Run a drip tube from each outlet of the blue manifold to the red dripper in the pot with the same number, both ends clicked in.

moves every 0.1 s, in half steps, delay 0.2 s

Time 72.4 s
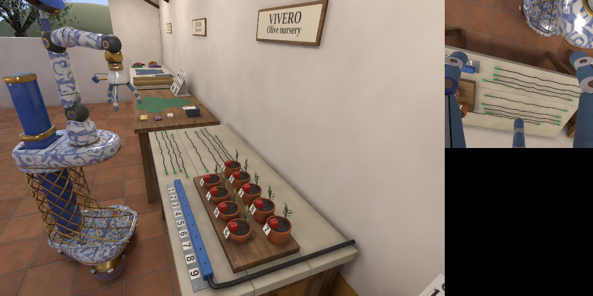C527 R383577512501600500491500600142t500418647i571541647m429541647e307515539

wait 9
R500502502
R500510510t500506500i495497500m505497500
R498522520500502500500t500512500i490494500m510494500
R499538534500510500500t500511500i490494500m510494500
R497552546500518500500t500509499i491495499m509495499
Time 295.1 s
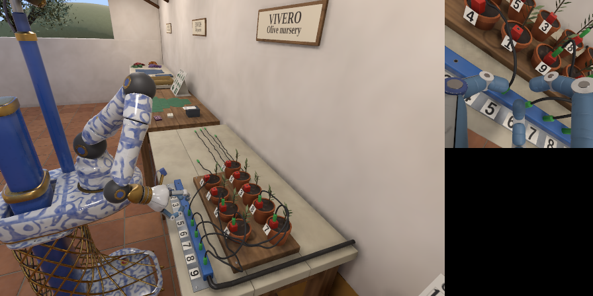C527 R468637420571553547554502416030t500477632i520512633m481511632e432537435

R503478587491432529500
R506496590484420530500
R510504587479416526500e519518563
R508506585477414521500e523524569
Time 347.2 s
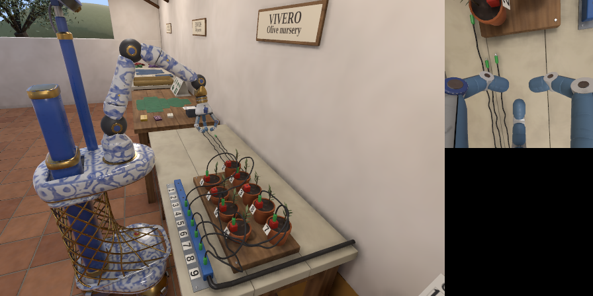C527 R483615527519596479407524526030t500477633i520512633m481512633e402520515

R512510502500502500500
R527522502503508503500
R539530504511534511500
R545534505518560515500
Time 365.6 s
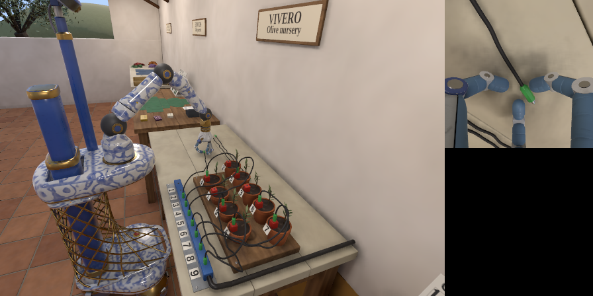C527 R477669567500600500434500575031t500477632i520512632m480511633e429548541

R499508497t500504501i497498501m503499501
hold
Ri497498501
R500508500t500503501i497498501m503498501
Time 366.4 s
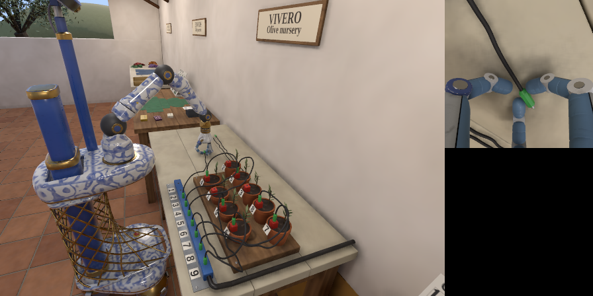C527 R477670567500600500434500575019t500483632i515509632m485509632e429548541

Rt500503501m499501501
Rt500503501
Rt500503501
Rt500503501
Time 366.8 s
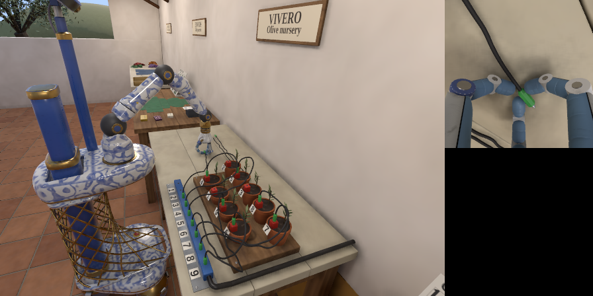C527 R477670567500600500434500575016t500487632i515509632m485509632e429548541

Rt500503501
Rt500503501
Rt500503501
Rt500503501
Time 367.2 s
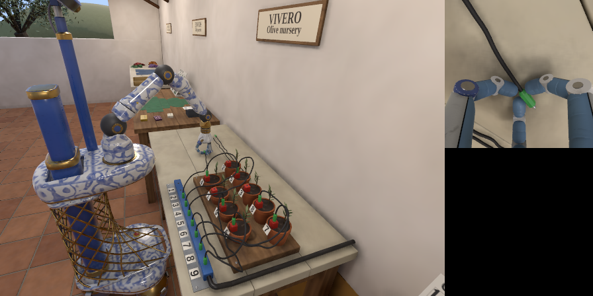C527 R478670567500600500434500575014t500490632i515509632m486509631e429548540

Rt500504501
hold
Rt500504501
Rt500504501
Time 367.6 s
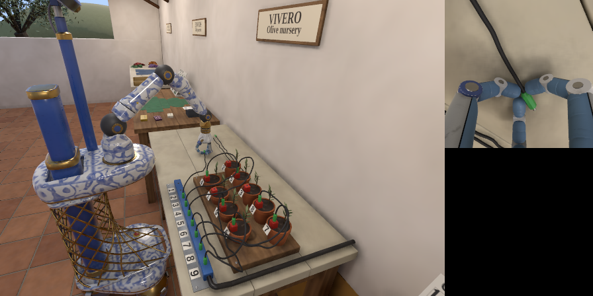C527 R478670567500600500434500575010t500495632i515509632m486509631e429548540

Rt500500501i499499500m500499500
Rt500504497i493495496m507495496
Rt500508494i487492492m513492492
Rt500510492i485491489m514492490
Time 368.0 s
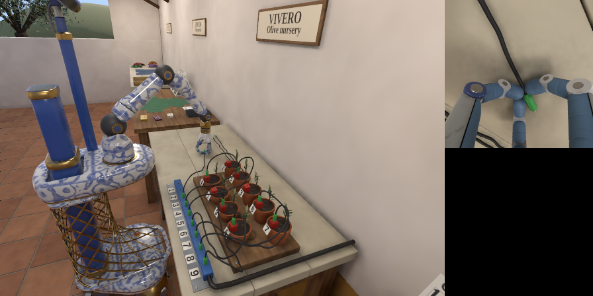C527 R478670567500600500434500575008t500498632i515509631m486509631e429548541

Ri487491491m511494492
Rt500509494
hold
hold
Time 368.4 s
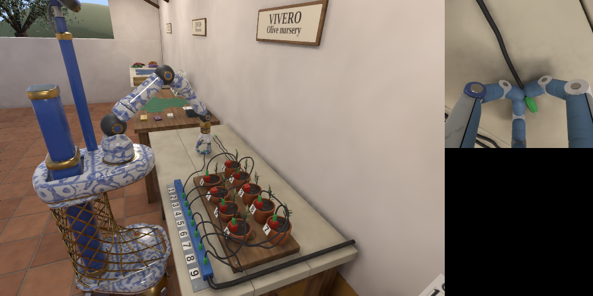C527 R477670567500600500434500575002t500500630i512509630m490505629e429549541

R499486502
R496466500
R482438495t500508495i488491493m509495494
R465418491t500504497i493494496m505497497
R437414484t500504498m504498498
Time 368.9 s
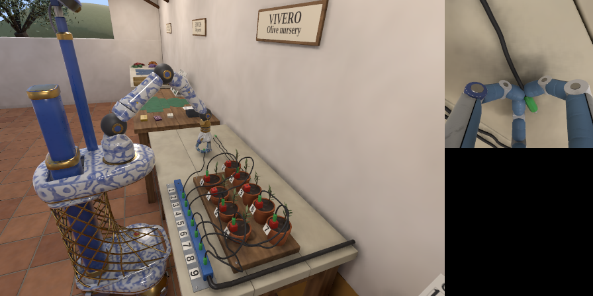C527 R476665567500600500434500575002t500500630i512509631m490505629e425543538

R413418481t500506496i491493494m506497496
R399422478499498502500t500507495i490493493m508496495
R398426476497494501500t500508494i488492492m510495494
R400424470496494500500t500510493i487491490m511494492
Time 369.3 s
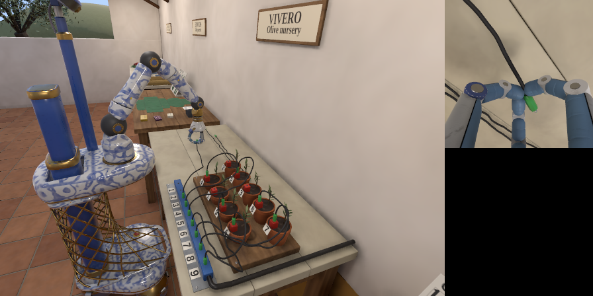C527 R461647563501600500434500575002t500499631i512509632m490505630e409527529

R407420464493494502500t500511492i485490489m512493491
R421416450491492501500
R436412437487490499500
R459412424484490498500m513493490
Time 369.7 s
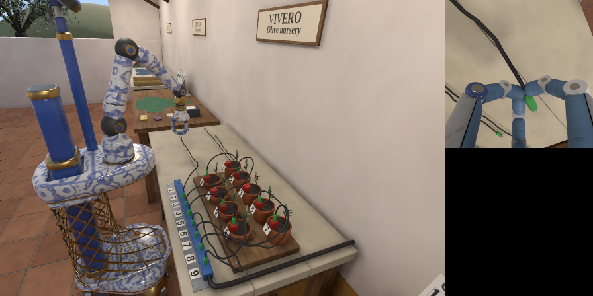C527 R440630556502600497431503572001t500500631i512509632m491505630e389517512

R480412413482490497500i485489488
R499416408480490497500
R511420404480490497500
R519422400478492496500
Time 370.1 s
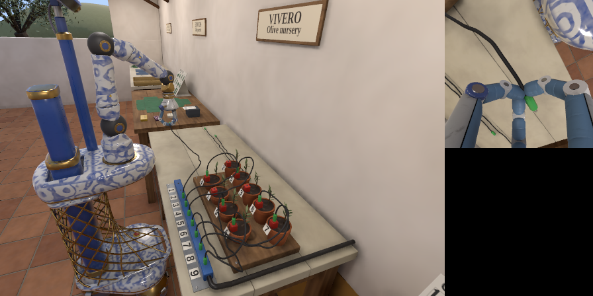C527 R432611538506599487426513565001t500500631i512509632m491505631e374515494

R524424400479492494500e468506455
R531430398479490492500
R540436397479490492500
R548448396479492492500
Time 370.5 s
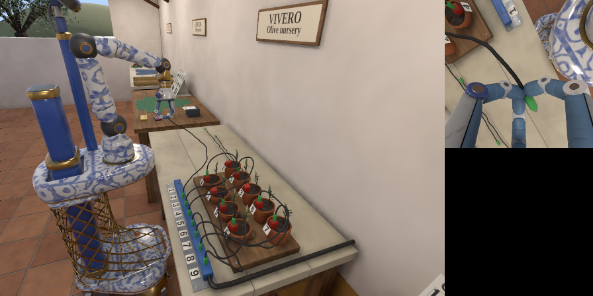C527 R436594516512596474422525557001t500500631i512509632m491505631e365517484

R557458396479490492500
R566468395478490491500
R574480398478490490500
R581488401481490488500
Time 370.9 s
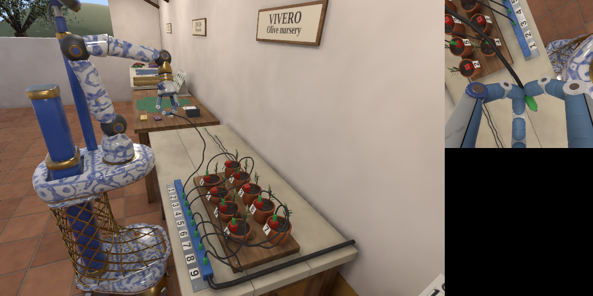C527 R447583492519591463420537547001t500500631i512509632m491505631e363517482

R583494401481490488500
R585496402481490488500
R584496404482490486500
R584496404482490486500
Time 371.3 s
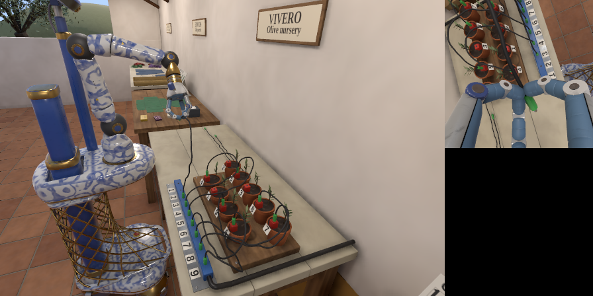C527 R465581470528583453420548536001t500500631i512509632m491505631e370516488

R585496402482490486500
R588500405482488486500
R590506410482488486500
R595520421482490485500
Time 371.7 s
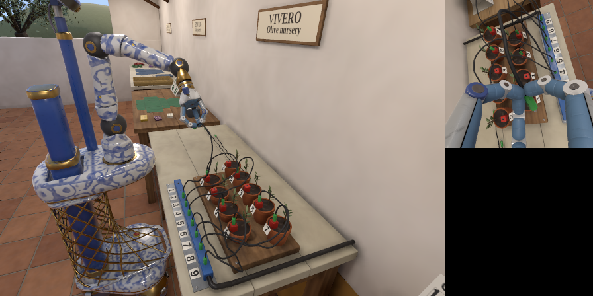C527 R484580449538574445422558524001t500500631i512509632m491505631e384515497

R602536436482490485500
R601556460482490485500
R598574484484490485500
R593586508487490489500
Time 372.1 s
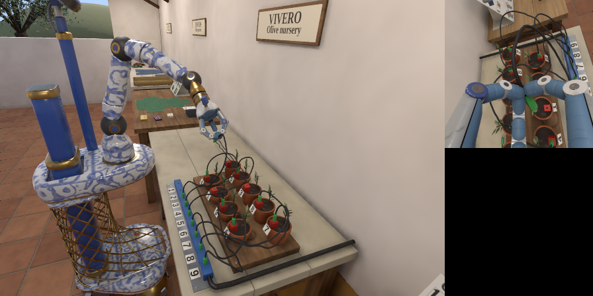C527 R505586433549563440427567511001t500500631i512509632m491505631e409522506

R588592523489492489500
R583594530490494492500
R576590531494496493500
R557582524
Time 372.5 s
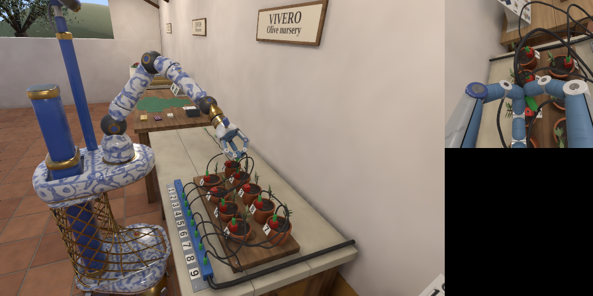C527 R525605435556554438431573501001t500500631i512509632m491505631e432539519

R538572517497498497500
R522556510
R509538505t500509493i487490491m511494492
R500520500t500506496i491493495m506497496
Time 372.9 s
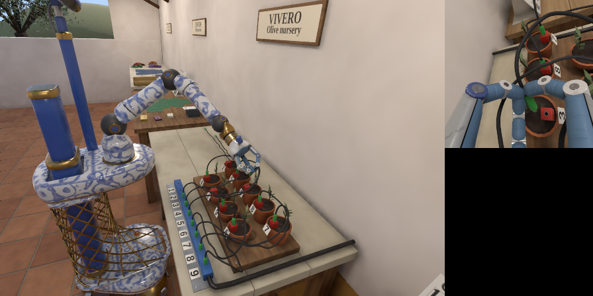C527 R536623439558551437433574499001t500500631i512509632m491505631e443556526

Rt500505497i493494496m505498497
R500500500
hold
R498500499t500507495i491493494m507496496
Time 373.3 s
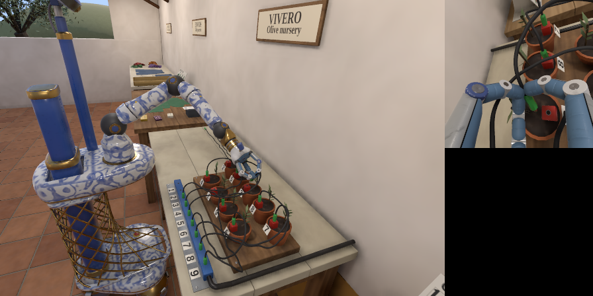C527 R537626439559551437433575498002t500499632i512509633m490505631e444558527

R489506496t500510492i487491490m511494492
R482512491i486490489m511494491
R485516494t500510492m512494491
R491520496
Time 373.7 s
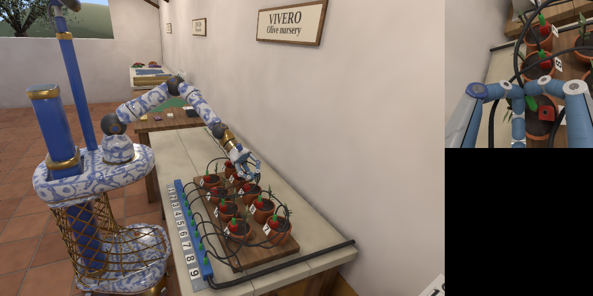C527 R535628439559551437433575498001t500500632i512509632m490505631e445559528

R496520499
R500520500
R499516502
R498512506499498502500t500512490i484489487m514492489
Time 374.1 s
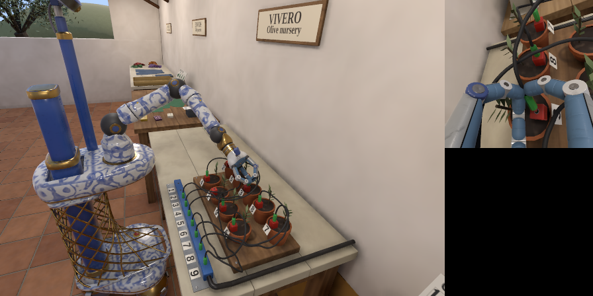C527 R534632438559551437433575498001t500500632i512509632m491505631e446563530

R494510510t500515488i481487484m516491486
R491508513500500500500t500517486i479486481m519490483
R489510517t500519483i477486477m521489479
R488514519t500521481i475485474m523488476
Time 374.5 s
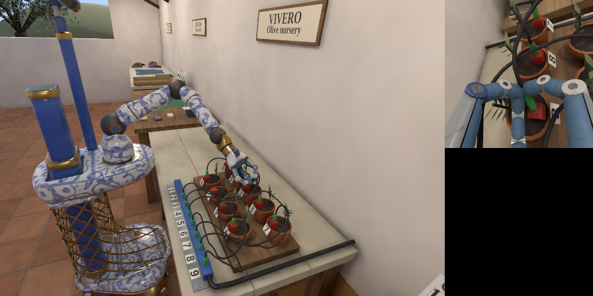C527 R532632439559551437433574498001t500499633i512507633m491504631e446563531

R488518519t500522479i474484472m524488474
R491520518t500521480
R494530517m524488475e500518517
R496534511e503524514
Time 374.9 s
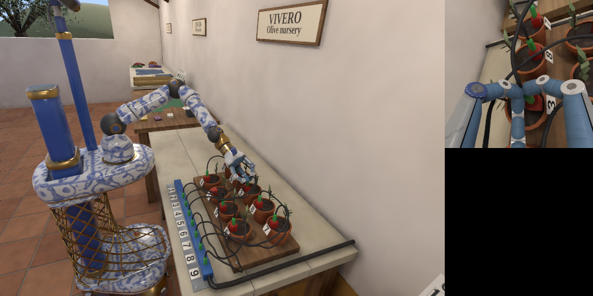C527 R530633442559551437433574498000t500499632i511507632m491504631e444564535

R495536509e506526513
R497534503i474487473e506524511
R500532500e508524507
R502532501e509526505
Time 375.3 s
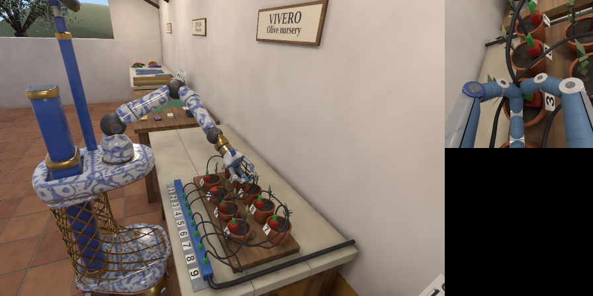C527 R530634442559551437434575498001t500496632i512503632m491501631e444564535

R503530503e505524508
R500530506e504524512
Re506524513
hold
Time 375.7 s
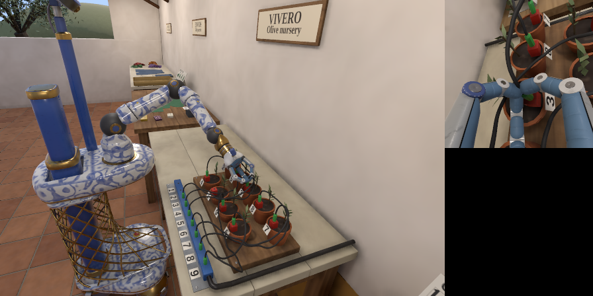C527 R530634442559551437433575498000t500496632i512503632m491501631e444564535

hold
hold
R500506504
R500486504
R499484504
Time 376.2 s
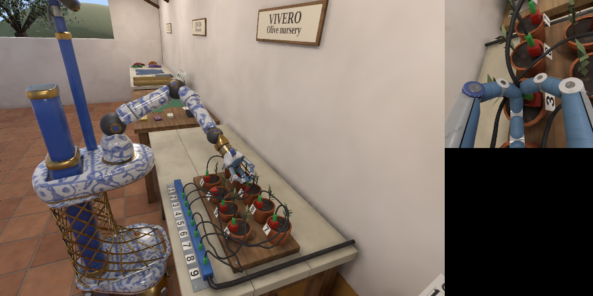C527 R530634442559551437433574498000t500497632i512503632m491501631e444563534

Rt500520483i476487476m522489477
Rt500519482i475485475m523487476
Ri475485474m523487475
Rt500519481i474484473m524486474
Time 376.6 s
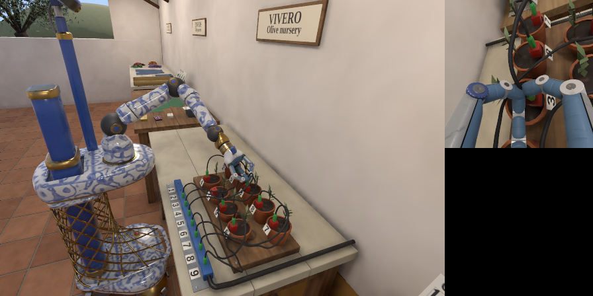C527 R530632442559551437433574498000t500501632i511507632m492505632e443562535

hold
R499502502
R499508502
Rt500514485i478486478m520489479
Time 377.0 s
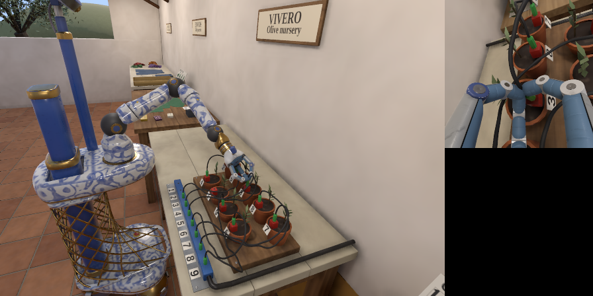C527 R530632442559551437433574498000t500501632i511507632m492505632e443562535

R499502504t500497495i491494491m507496492
R497498503t500481500i505503499m492505500
R497494503t500478501i509506501m489508501
R490486509t500478502i509508501
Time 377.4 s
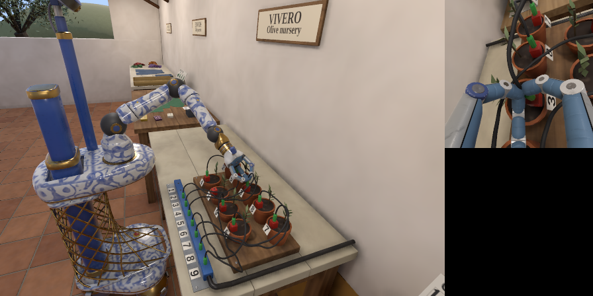C527 R530633442559551437433574498001t500497631i512504631m491504630e443563535

R482480519t500490501i508505500
R478472524t500498500i503502500
R478462528t500502500i500499500
R483448538503506503500
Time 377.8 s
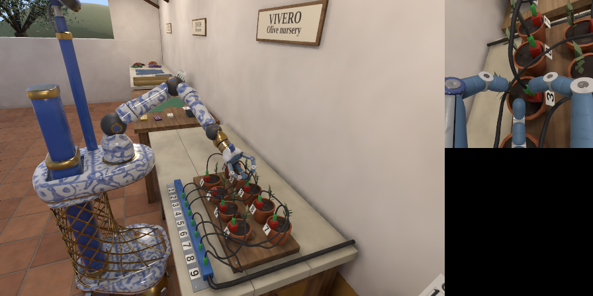C527 R528629446559551437433574498032t500475633i521513632m481511632e439559538

R493436553505516508500m498500500
R498446572511534517500m497500501
R499468592520552527500
R492484600528568532500m497500501
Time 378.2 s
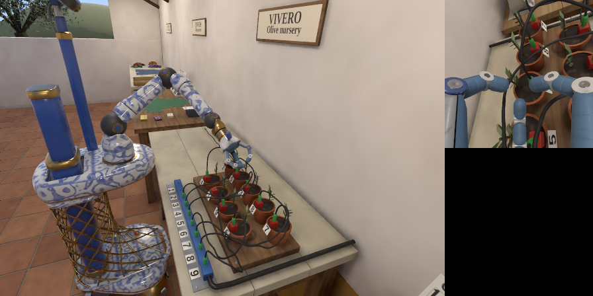C527 R524618454551555434430571505030t500477632i521511632m482512632e431546535

R480496597538578530500m499500500
R473502599545582522500
R469502597551582511500m501500500
R472502594551580500500
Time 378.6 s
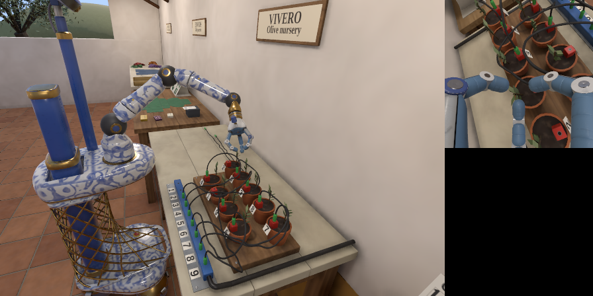C527 R521615476502577436434550557031t500477632i520511632m479512633e442553526

R481500593549578489500
R489500594547578479500
R498498595539578472500e478466502
R509502598527578468500e465460525
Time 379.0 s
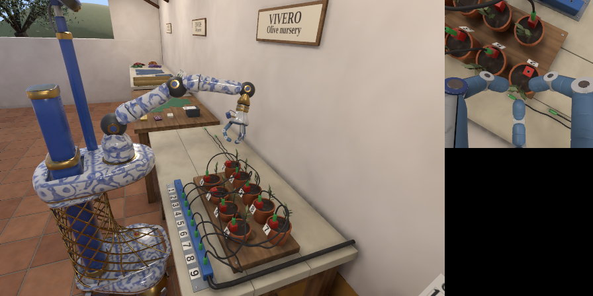C527 R515615498479595475483522596031t500477632i520511632m480512633e446556518

R522510605517580468500e465472542
R523526601508582473500
R514552591500584483500
R505578571498580493500
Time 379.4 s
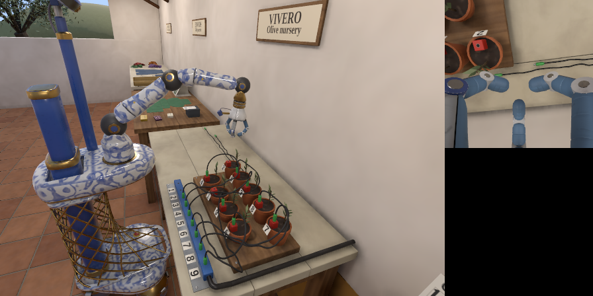C527 R519617521496600500544502590031t500477632i520511632m480512633e440551527

R501604541501572498500
R500612517500556500500
R498602506500532500500
R497580501501514498500
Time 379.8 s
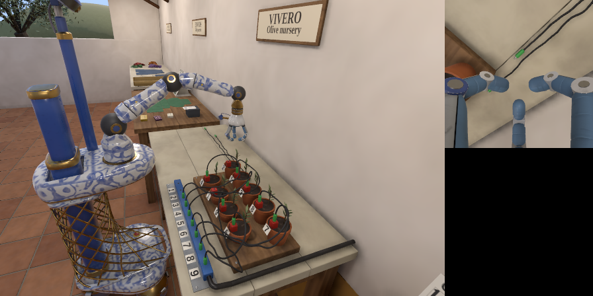C527 R520636534500600500586500551031t500477632i520511632m480512633e441559536

R498552499e508524514
R500528500e503514508
Re502504501
hold
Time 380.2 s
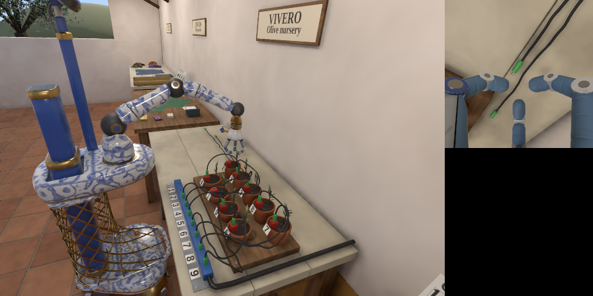C527 R520652535500600500591500541031t500477632i520511632m480512633e442565538

hold
R500500500
R499506502
R498520506500504500500
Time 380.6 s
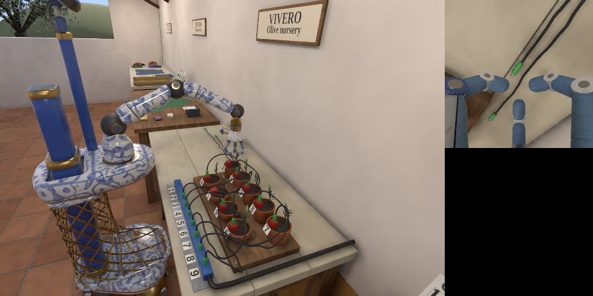C527 R520652535500600500591500542031t500477632i520511632m480512633e442565538

R498534512500506500500
R497542514500508500500
R496544511500508500500
R498542506500506500500
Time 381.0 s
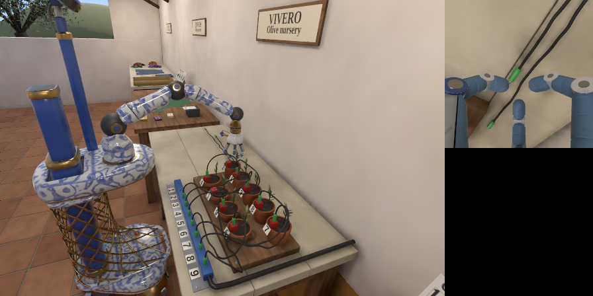C527 R520659537500600500593500538031t500477632i520511632m480512633e443568540

R499536502
R500528500
R494520498500504500500
R486508497500510500500
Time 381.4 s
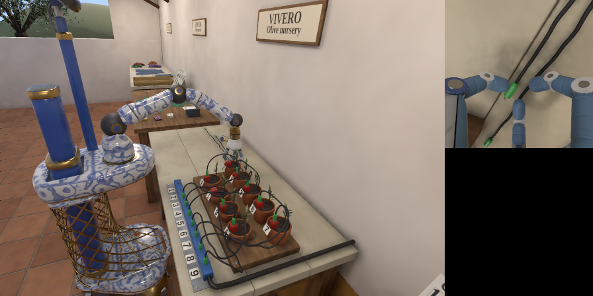C527 R519667538500600500594500535031t500477632i520511632m480512633e445572540

R478500496500514500500
R478498496500516500500
R482500495500512500500
R493498497500506500500
